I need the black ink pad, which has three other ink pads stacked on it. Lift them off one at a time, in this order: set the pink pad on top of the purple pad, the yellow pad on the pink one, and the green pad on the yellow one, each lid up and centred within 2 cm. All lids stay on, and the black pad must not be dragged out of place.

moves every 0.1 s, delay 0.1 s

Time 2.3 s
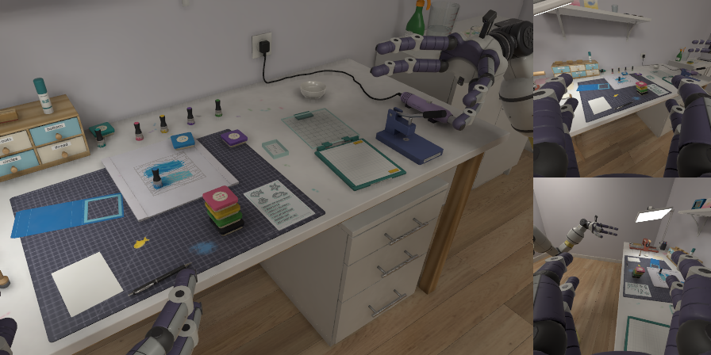C536 R584600466419507442442485580202t529383735i529616735m471616735r471384735e717689485 L448613330491507599600498509202t529617735i529383734m471383734r471617734e525694207

hold
Re508495501
Re519488503
Re525483504
Re526481503
Re525481502
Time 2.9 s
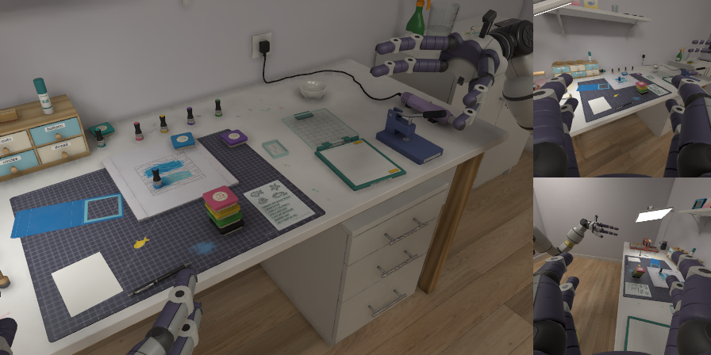C536 R584600466419507442442485580202t529383735i529616735m471616735r471384735e726682487 L448613330491507599600498509202t529617735i529383734m471383734r471617734e525694207

Re524481502
Re524480502
Re523480502
Re521480501
Re520480501
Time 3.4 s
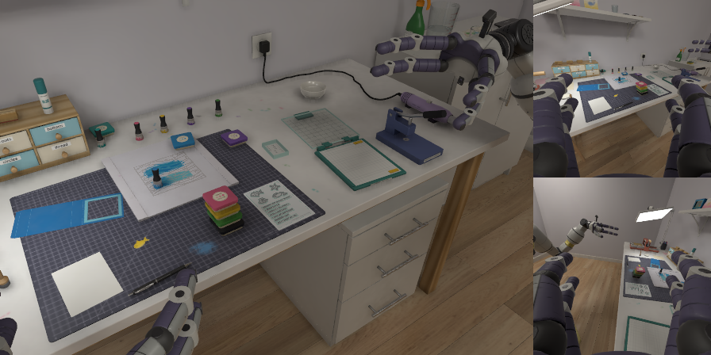C536 R584600466419507442442485580202t529383735i529616735m471616735r471384735e739671489 L448613330491507599600498509202t529617735i529383734m471383734r471617734e525694207

Re520479501
Re519480501
Re518479502
Re516479501
Re513483501
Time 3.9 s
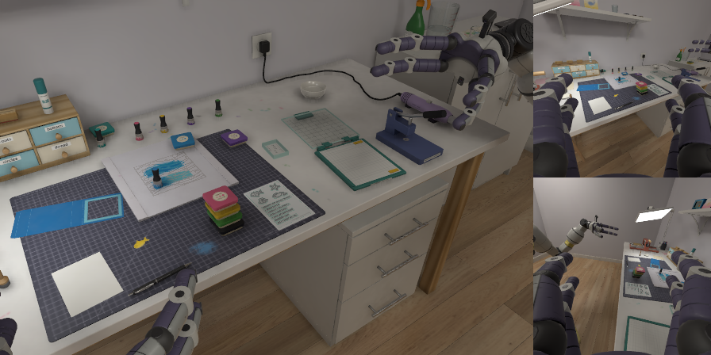C536 R584600466419507442442485580202t529383735i529616735m471616735r471384735e748659491 L448613330491507599600498509202t529617735i529383734m471383734r471617734e525694207

hold
hold
hold
hold
hold
R490503498501500498500t500508500i500492500m500492500r500508500
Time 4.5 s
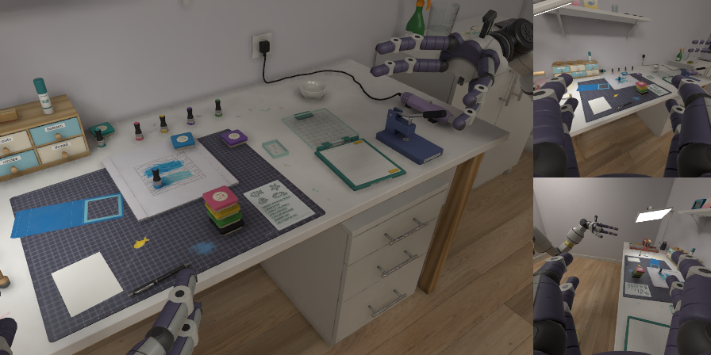C536 R584600466419507442442485580202t529383735i529616735m471616735r471384735e750657491 L448613330491507599600498509202t529617735i529383734m471383734r471617734e525694207

R479505495502501495500t500512500i500488500m500488500r500512500
R467508492503501493500t500511500i500489500m500489500r500511500e491459534
R461510489504501491500t500508499i500489499m500489499r500511499e484450542
R459511489504502491500t500506500i500489500m500489500r500511500e477450542
R460511490504502491500t500505500i500489500m500489500r500511500
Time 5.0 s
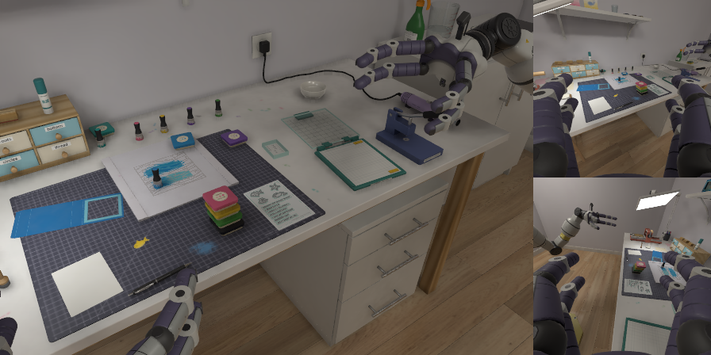C536 R567605461420521443441489580172t529399734i529597735m471597735r471403735e742636509 L448613330491507599600498509202t529617735i529383734m471383734r471617734e525694207

R462510491504502492500t500506500i500488500m500488500r500512500
R462510492505503492500t500507500i500489500m500489500r500511500
R463510491505503492500t500508500i500489500m500489500r500511500
R465509491504502493500t500509500i500488500m500488500r500512500
R465510491504502493500t500509500i500488500m500488500r500512500
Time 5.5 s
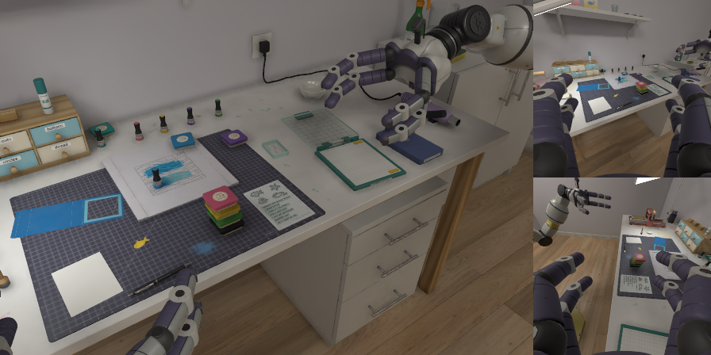C536 R545612456424538447441493580140t529413735i529578735m471578735r471422735e724603527 L448613330491507599600498509202t529617735i529383734m471383734r471617734e525694207

R464511492504502492500t500509500i500488500m500488500r500512500
R464510491504502492500t500509500i500495500m500495500r500505500
R465510492504502493500t500510500i500495500m500495500r500505500
R465510492504502493500t500510500i500496500m500496500r500504500
R463511491504502492500t500510500
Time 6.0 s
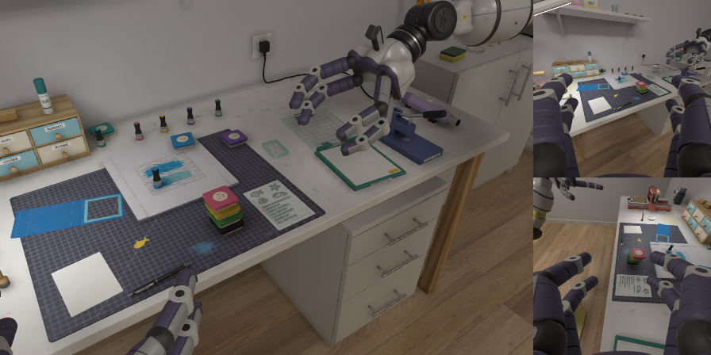C536 R526619451430553451441497581114t529428735i529568735m471568735r471432735e698571533 L448613330491507599600498509202t529617735i529383734m471383734r471617734e525694207

R462512491504502492500t500505500i500488499m500488499r500512499
R462512491505502492500t500503500i500499500m500499500r500501500
R460512491505503492500i500502500m500502500r500498500
R456513490505503492500
R455515489504502493500t500501500
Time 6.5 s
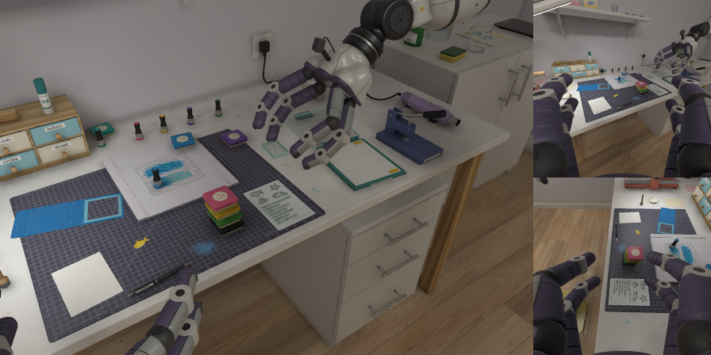C536 R507626447438566457443500582108t529433735i529566734m471566734r471434734e665545528 L448613330491507599600498509202t529617735i529383734m471383734r471617734e525694207

R452516490504502495500
R451518490502502497500
R451519489501501500500
R457519491
R464516492
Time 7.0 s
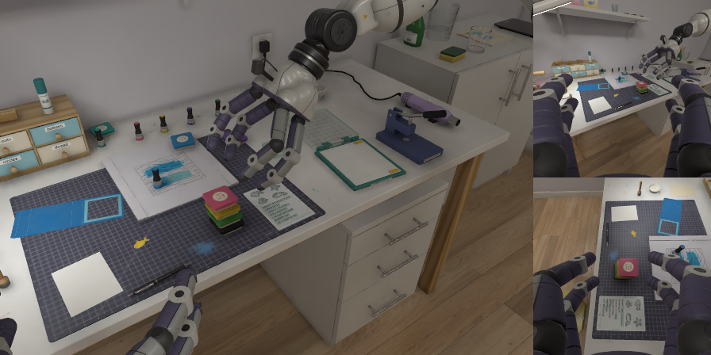C536 R482637441443571459443501582107t529433735i529566734m471566734r471434734e633540520 L448613330491507599600498509202t529617735i529383734m471383734r471617734e525694207

R473512494
R481509497
R490505499
hold
R500500500
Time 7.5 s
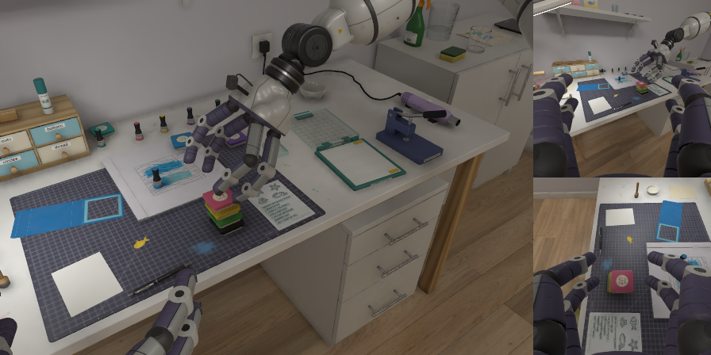C536 R473641439441570460444500583107t529433735i529566734m471566734r471434734e624542517 L448613330491507599600498509202t529617735i529383734m471383734r471617734e525694207

hold
Rt500502500i500498500m500498500r500502500
R499507499t500512500i500488500m500488500r500512500
R497516498t500512500
R496521497500501500500t500512500i500488500m500488500r500512500
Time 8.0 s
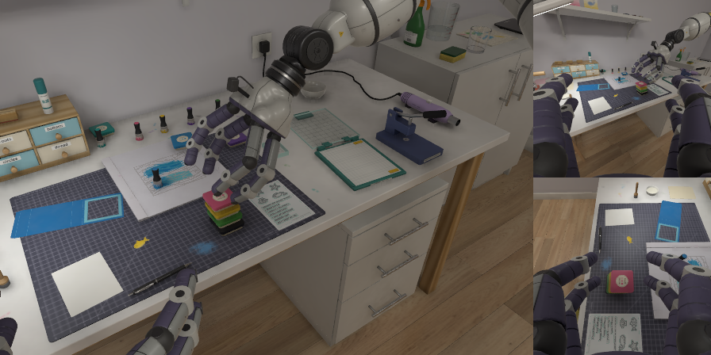C536 R472644438441570460444500583089t529443735i529558735m471558735r471442735e622542516 L448613330491507599600498509202t529617735i529383734m471383734r471617734e525694207

R497520498t500512500i500488500m500488500r500512500
R500515499t500512500i500488500m500488500r500512500
R500511500t500501500i500499500m500499500r500501500
R500506500t500504499i500494499m500494499r500506499
Rt500501500i500499500m500499500r500501500
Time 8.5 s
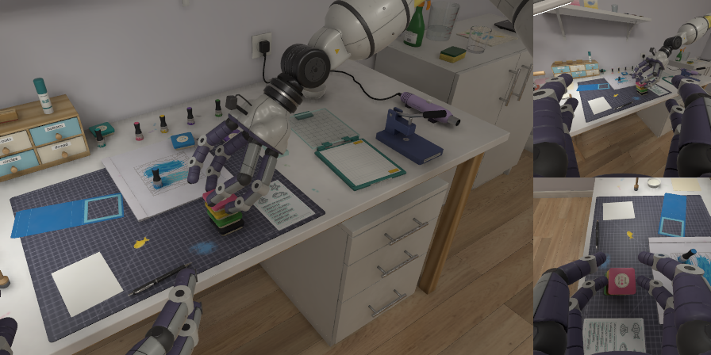C536 R472652438441570460445500583067t529454735i529547734m471547734r471453734e619543515 L448613330491507599600498509202t529617735i529383734m471383734r471617734e525694207

Rt500506499i500493499m500493499r500507499
Rt500508498i500490498m500490498r500510498
Rt500510498i500487497m500486497r500514497
Rm500488497
R500494501t500496502i500505502m500499501r500501501
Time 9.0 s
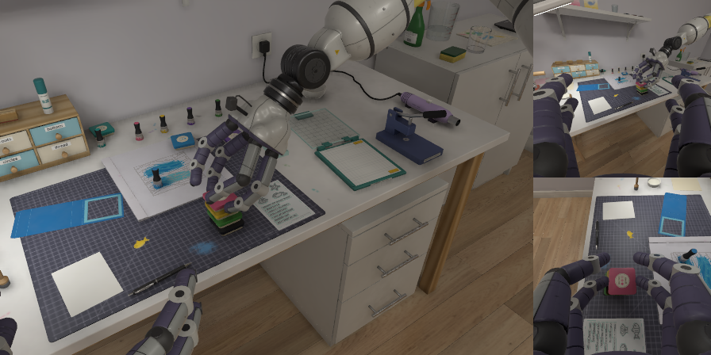C536 R472651438441570460445500583040t529466733i529532732m471542734r471458734e619543515 L448613330491507599600498509202t529617735i529383734m471383734r471617734e525694207

R500485502r500501501
R498477510
R497474519m500497500r500503500
R495478532
R493485542m500496499r500504499
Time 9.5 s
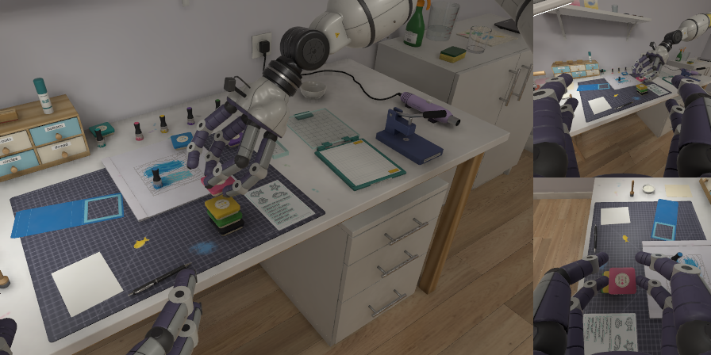C536 R470640446440570461445500583055t529460735i529540734m471543735r471457735e625545519 L448613330491507599600498509202t529617735i529383734m471383734r471617734e525694207

R492494547
R491499551m500496499r500505499
R492501550m500496499e507516509
R492501550m500495499r500505499e504509505
R491500549e501504502
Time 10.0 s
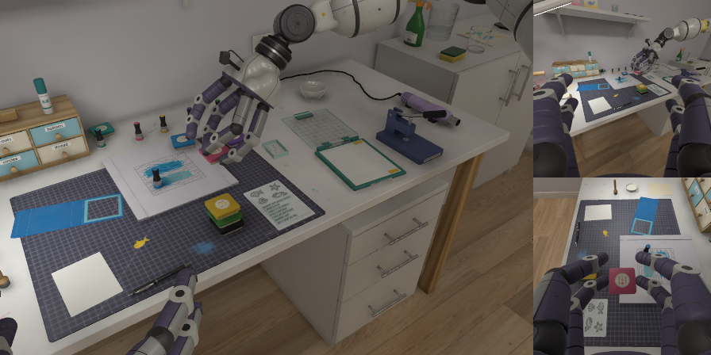C536 R466639472441570460444501583055t529460735i529540734m471542735r471458735e629556525 L448613330491507599600498509202t529617735i529383734m471383734r471617734e525694207

R492503549e499504501
R491504549501501501500m500494499r500506499e497503500
R492506549501501501500r500506498e495508501
R492508545e495513502
R494509538m500494498r500506498e496513502
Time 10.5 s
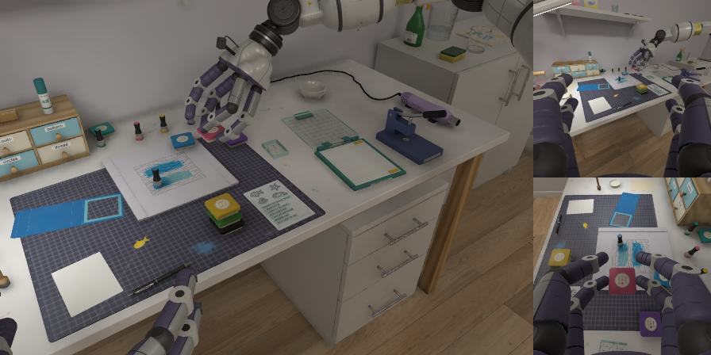C536 R461641498441569459443501582055t529460735i529540734m471542735r471458735e627562526 L448613330491507599600498510202t529617735i529383734m471383734r471617734e525694207

R495507528m500493498r500506499e495506500
R496505519r500507499e496499498
R498503510e498496498
Rm500493498e500496499
hold
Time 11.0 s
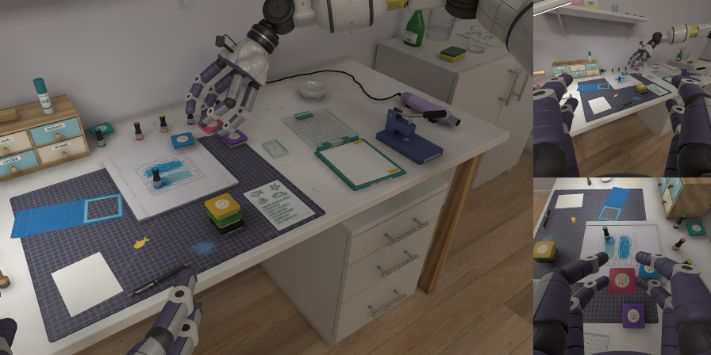C536 R460644508441569459444500583055t529460735i529540734m471542735r471458735e625564526 L448613330491507599600498509202t529617735i529383734m471383734r471617734e525694207

Rm500492498r500508498
hold
R500501500500500500500
R509503512
R522507529r500509498
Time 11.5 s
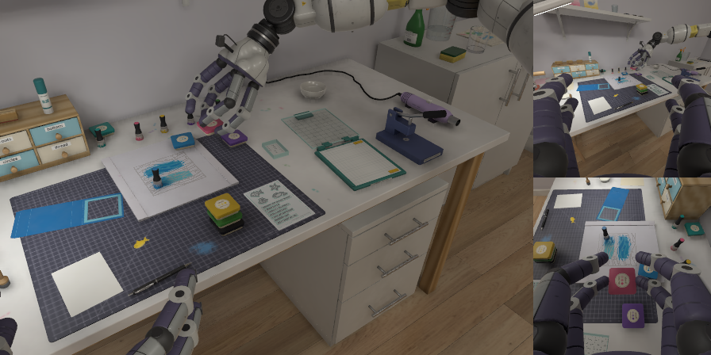C536 R461644509440570460444500583055t529460735i529540734m471542734r471458735e626564526 L448613330491507599600498509202t529617735i529383734m471383734r471617734e525694207

R530515539499501501500m500492499e525508511
R529525538m500491499e521506508
R520530527e511507505
R510529514r500509498e501502500
R504522506e496498498
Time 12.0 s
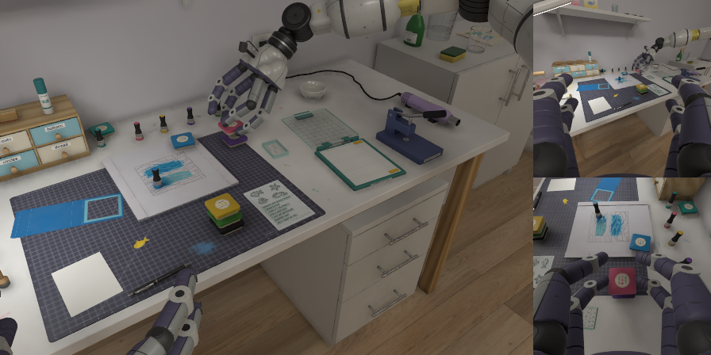C536 R473657525439568459445500583055t529460735i529540734m471542735r471458735e634567530 L448613330491507599600498510202t529617735i529383734m471383734r471617734e525694207

R501513502r500510498e496498498
R501506501m500490498e498496498
hold
R500500499m500490497
Rr500510498
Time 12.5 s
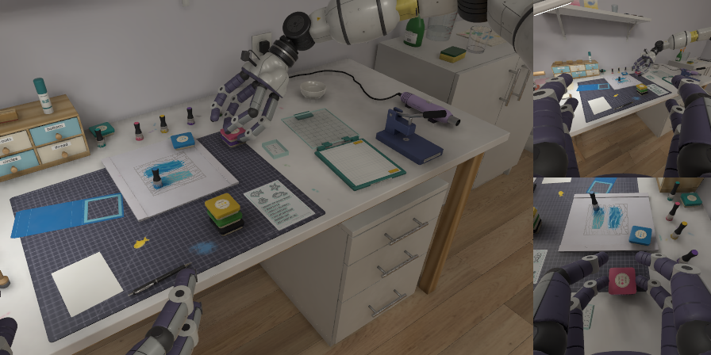C536 R474660526439569460445500583055t529460735i529540734m471542735r471458735e633567530 L448613330491507599600498509202t529617735i529383734m471383734r471617734e525694207

hold
Rr500511498
Rt500491500i500509500m500498498r500502498
R500499500t500479500i500521500m500513499r500488499
R500496500t500476500i500525500m500523499r500477499
R500487499m500524500r500476500
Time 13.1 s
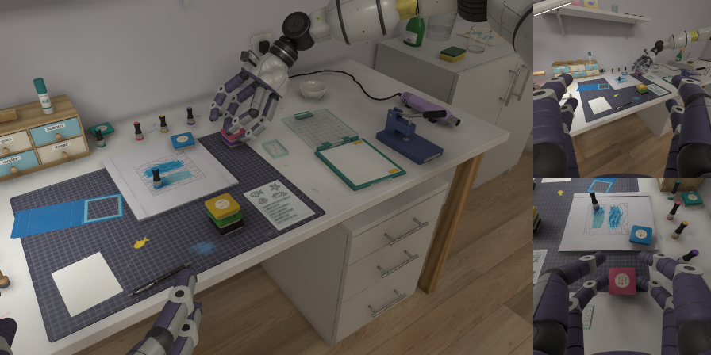C536 R473660526439569460445500583083t529445735i529554735m471548734r471453734e633566529 L448613330491507599600498509202t529617735i529383734m471383734r471617734e525694207

R500478496m500515501r500485501
R500469490
R500465480501501500500t500499500m500501501
R500470465
R500480453500501499500
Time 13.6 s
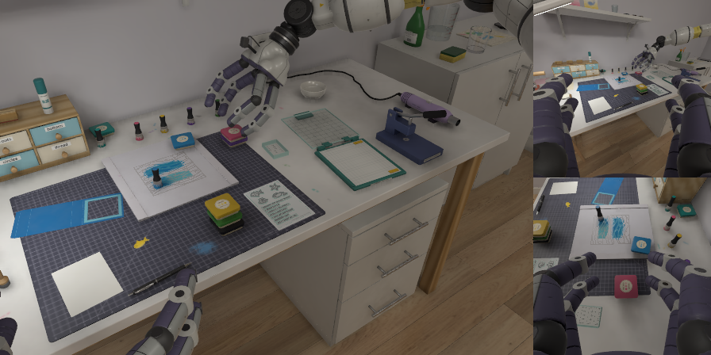C536 R474645517438569462446499584107t529434735i529567734m471567735r471433735e637556528 L448613330491507599600498509202t529617735i529383734m471383734r471617734e525694207

R499491446
R500497445500500499500
R501499445
R500499444499500500500
R500500444
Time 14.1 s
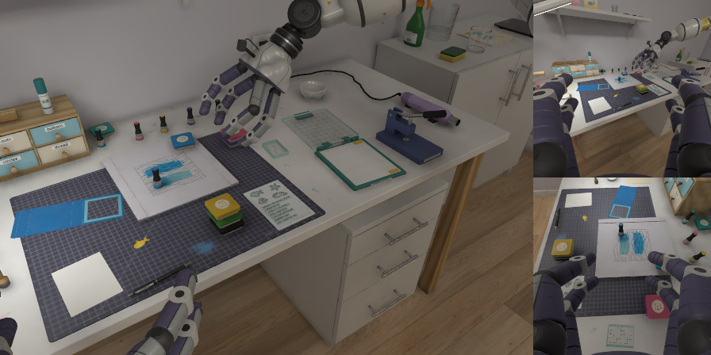C536 R474642487438569463448499586108t529433735i529567734m471567735r471433735e636543522 L448613330491507599600498509202t529617735i529383734m471383734r471617734e525694207

R500500444500500499500
R501501444500500499500e483472479
R500500444e482473477
R500503446500500499500
R501505449e480482479
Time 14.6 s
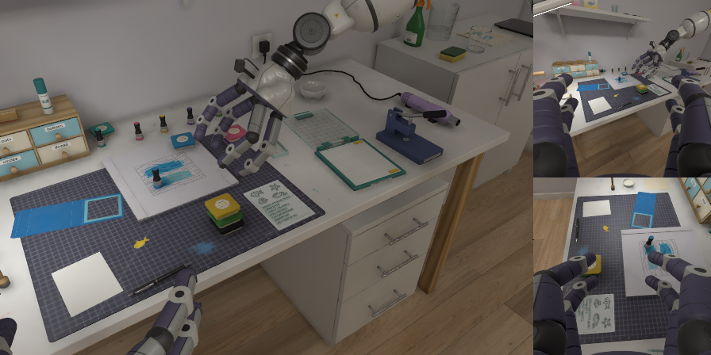C536 R474643460438570464450499586108t529433735i529567734m471567735r471433735e627527509 L448613330491507599600498509202t529617735i529383734m471383734r471617734e525694207

R500503456e487497492
R501504466499499500500e491508502
R500504474499500500500e494514507
R499503481e497514509
R500502489e499512508
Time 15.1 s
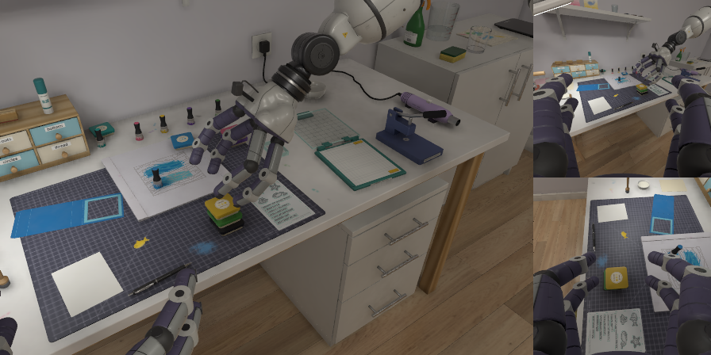C536 R474645440438570466451499587108t529433735i529567734m471567735r471433735e621526505 L448613330491507599600498509202t529617735i529383734m471383734r471617734e525694207

Re501509507
hold
hold
R498509498499497500500t500504500i500496500m500497500r500503500
R496518496499495500500t500512500i500488500m500488500r500512500
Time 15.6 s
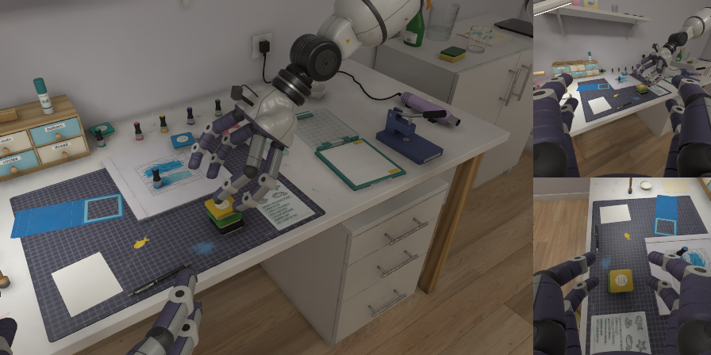C536 R474645438438570465450500587108t529433735i529567734m471567735r471433735e620530508 L448613330491507599600498509202t529617735i529383734m471383734r471617734e525694207

R496524498499495500500t500512500i500488500
R497520498499496500500t500512500i500488500m500488500r500512500
R499514498t500512500i500488500m500488500r500512500
R500510500t500512500i500488500m500488500r500512500
R500504500t500506500i500490500m500489500r500511500
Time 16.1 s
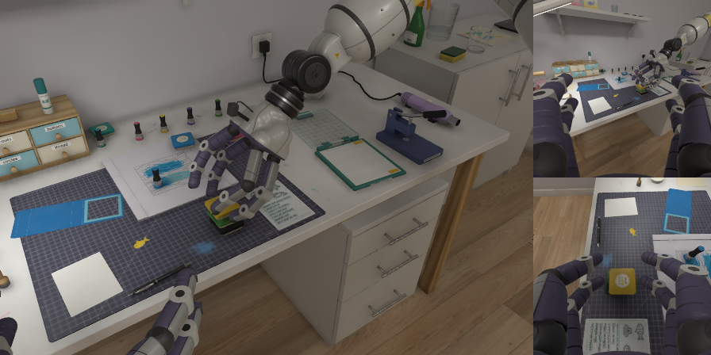C536 R473655436441570460444501583071t529453735i529549735m471550735r471450735e617541513 L448613330491507599600498509202t529617735i529383734m471383734r471617734e525694207

Rt500504500i500495500m500494500r500506500
Rt500503499m500497499r500502499
Rt500506499i500495499m500494498r500506498
R500498500t500508498i500490498m500489497r500511497
R500491501t500508498i500488497m500487497r500513497
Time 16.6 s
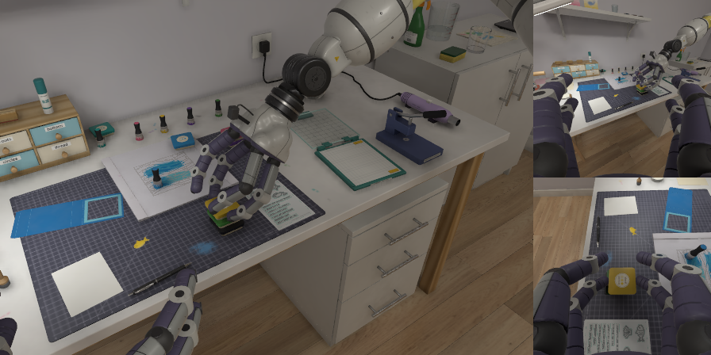C536 R473656436441570460444501583053t529461734i529540734m471542734r471457734e617541513 L448613330491507599600498509202t529617735i529383734m471383734r471617734e525694207

R499483503t500496501i500503501m500499501r500502501
R498475511
R497472522
R496477535500500501500
R494487544m500497499r500504499
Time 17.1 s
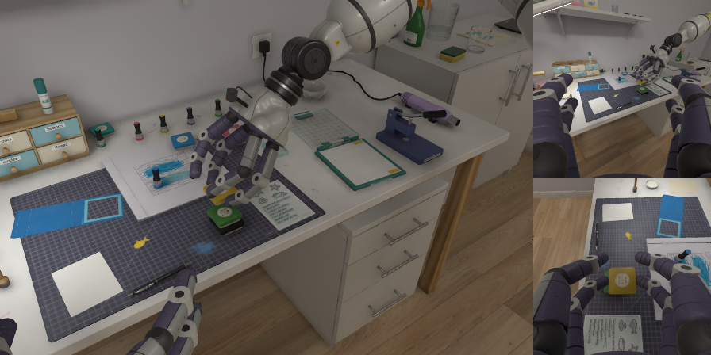C536 R472645443441570460445500583055t529459735i529540734m471543735r471457735e624543518 L448613330491507599600498509202t529617735i529383734m471383734r471617734e525694207

R492494549
R493499550m500496499
R493500549m500496499r500504499
R492501551e507515508
R493501549500501501500m500495499r500505499e505507504
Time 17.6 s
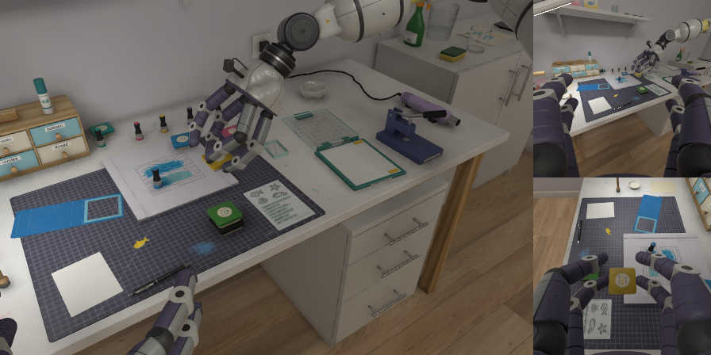C536 R468642469441570460444501583056t529459735i529540734m471542735r471458735e630557526 L448613330491507599600498509202t529617735i529383734m471383734r471617734e525694207

R493501550e502501501
R493501549m500495498e499504501
R492502548e497510502
R493504543501502501500m500494498r500506498e498512503
R494503535e497509502
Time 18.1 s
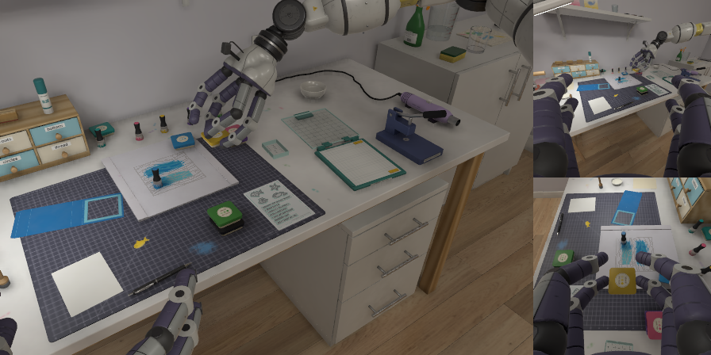C536 R464643496441569459444501583056t529459735i529541734m471542734r471458735e630562527 L448613330491507599600498509202t529617735i529383734m471383734r471617734e525694207

R496502526m500494499
R497501517
R498501509r500506499
Rm500493499
hold
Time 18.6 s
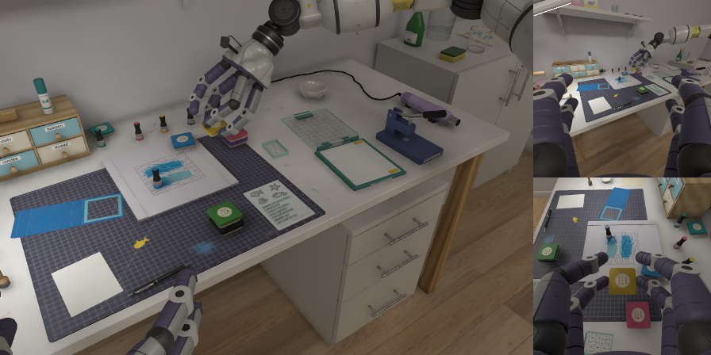C536 R462644506439569460445500583056t529459735i529541734m471542734r471458734e629565528 L448613330491507599600498509202t529617735i529383734m471383734r471617734e525694207

Rr500507499
R500500500500500500500m500493499
R502500502
R510503516
R519506532m500492499e515504506
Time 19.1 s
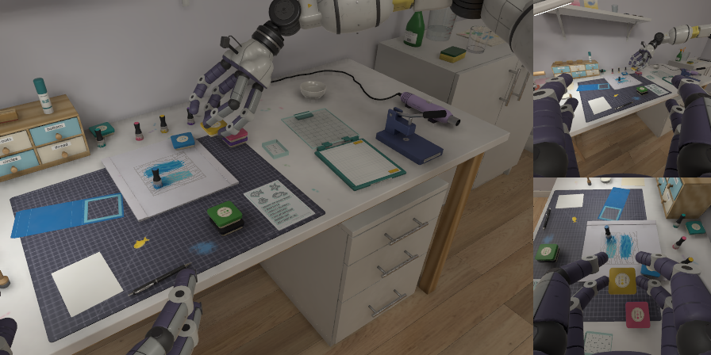C536 R463644507439569460445500583056t529459735i529541734m471542735r471458735e630565528 L448613330491507599600498509202t529617735i529383734m471383734r471617734e525694207

R524512541r500508498e517506507
R522517536e513505505
R515521526m500492498e506502502
R508520515r500508498e500501500
R504515507e498499499
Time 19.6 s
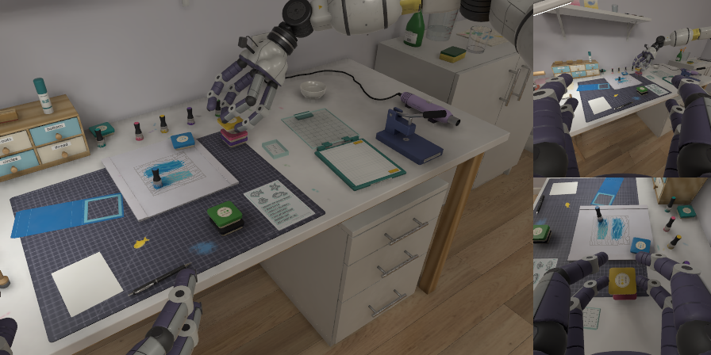C536 R473653525439568460445500583056t529459735i529541734m471542735r471458735e635568530 L448613330491507599600498510202t529617735i529383734m471383734r471617734e525694207

R501510502m500491498e498498499
Rr500509498e498497499
R500501500
hold
Rm500491497
